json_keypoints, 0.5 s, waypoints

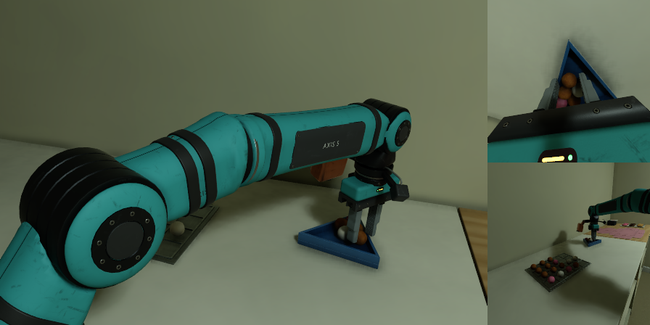R 977 -200 42, 0 0 -100, -92 40 1, 39. Camera 166 -444 558, 76 50 -42, 56 -83 5
{"arm": {"points": [977.8, -200.5, 161.9, 1004.5, -211.6, 41.7, 950.1, -188.2, 42.1]}}

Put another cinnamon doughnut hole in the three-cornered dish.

{"arm": {"points": [932.5, -136.8, 190.1, 958.6, -150.0, 70.0, 906.2, -122.4, 70.2]}}
